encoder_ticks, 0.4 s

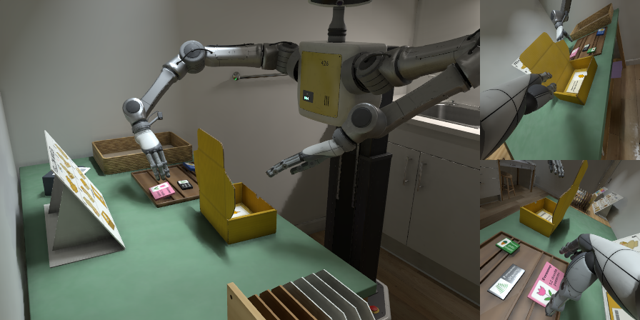R joints 87 45 -127 61 -3 55 82, 674 -183 900, -18 0 -98, 5 100 -1, 104, tips 9 -11 133, 25 113 135, 6 113 135, -11 114 131. L joints 45 110 -83 144 42 -11 32, 422 346 977, 8 -6 -99, -70 70 -10, 40, tips 30 -104 101, 29 -155 105, 5 -166 110, -19 -156 105. Torso joints 753. Base. Camera 1070 1127 1396, -46 -83 -33, -88 48 0
3034,2558,601,2742,2009,2679,2979,104,9,-11,133,25,113,135,6,113,135,-11,114,131,2564,3301,1099,3683,2530,1918,2408,40,30,-104,101,29,-155,105,5,-166,110,-19,-156,105,753,0,0,2048

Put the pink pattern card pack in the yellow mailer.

3007,2543,605,2731,2010,2651,2974,104,8,-19,128,25,124,129,6,121,130,-11,122,126,2564,3299,1100,3682,2532,1917,2406,40,30,-104,101,29,-155,105,5,-166,111,-19,-156,105,753,0,0,2048
